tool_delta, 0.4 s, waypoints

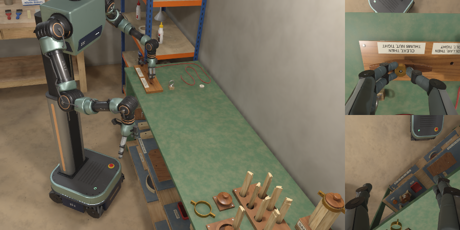R -117 1057 1068, 0 100 0, 35 0 94, 126, tips 0 -75 146, 12 74 147, -12 74 147. L -49 1175 1893, 1 100 0, -30 0 96, 15, tips 0 15 145, 12 -17 146, -12 -17 146. Base. Camera 1246, 6 62 78, 100 -9 0

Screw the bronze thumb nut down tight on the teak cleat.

R501500500500500500500t500500500i500500500m500500500 L500500500500501609486t500475487i500522491m500522491 B500500500
